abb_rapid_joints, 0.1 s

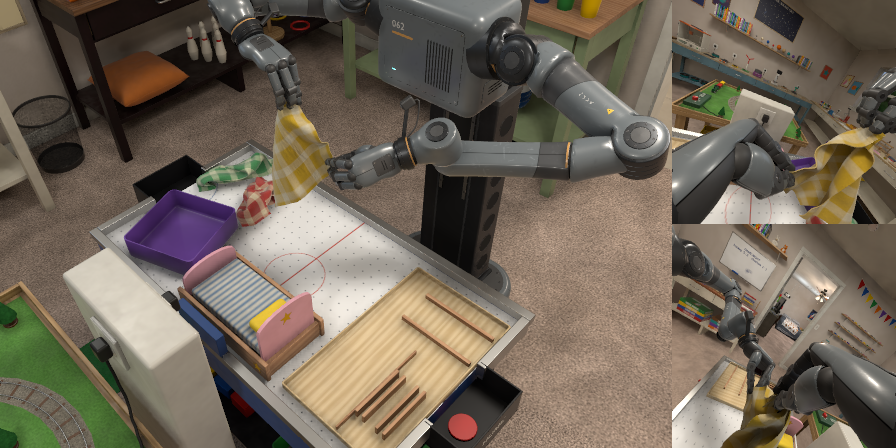R joints 50 74 -21 126 122 -60 -17, 457 -67 409, 0 35 -94, 18 92 34, 0, tips 15 40 125, 24 54 126, 6 54 125, -13 47 121. L joints 21 83 -49 144 -3 -24 145, 453 39 295, 10 -89 -44, -99 -11 -2, 0, tips 16 -38 124, 24 -50 125, 6 -48 125, -13 -47 121. Torso joints 631. Base. Camera 1134 754 1070, -50 -53 -69, -70 72 -4
T_ROB_R: MoveAbsJ [49.6,74.2,-20.7,126.2,121.7,-60.4,-17.0], vmax, fine, tool0;
T_ROB_R: g_MoveTo 0.0;
T_ROB_R: Set_thumb [15.0,40.1,124.9];
T_ROB_R: Set_index [24.1,53.9,125.9];
T_ROB_R: Set_middle [5.6,54.4,125.5];
T_ROB_R: Set_ring [-12.6,47.3,121.0];
T_ROB_L: MoveAbsJ [21.3,82.7,-49.2,143.9,-3.5,-23.9,145.4], vmax, fine, tool0;
T_ROB_L: g_MoveTo 0.0;
T_ROB_L: Set_thumb [16.0,-37.8,123.9];
T_ROB_L: Set_index [23.7,-49.9,124.8];
T_ROB_L: Set_middle [5.6,-47.6,125.2];
T_ROB_L: Set_ring [-12.6,-47.5,120.9];
Set_torso [631.1];
Set_base [0.0,0.0,0.0];

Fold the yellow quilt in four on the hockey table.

T_ROB_R: MoveAbsJ [49.9,74.1,-20.6,126.1,121.9,-60.6,-16.9], vmax, fine, tool0;
T_ROB_R: Set_thumb [20.3,70.1,112.6];
T_ROB_R: Set_index [22.9,35.5,118.5];
T_ROB_R: Set_middle [5.6,45.5,121.0];
T_ROB_R: Set_ring [-12.7,47.1,120.9];
T_ROB_L: MoveAbsJ [41.6,93.2,-65.4,144.3,-4.9,-19.6,154.6], vmax, fine, tool0;
T_ROB_L: Set_thumb [19.5,-63.0,113.3];
T_ROB_L: Set_index [22.8,-35.0,118.0];
T_ROB_L: Set_middle [5.6,-39.8,121.2];
T_ROB_L: Set_ring [-13.1,-47.4,120.9];
Set_torso [629.1];
Set_base [0.1,0.0,0.0];
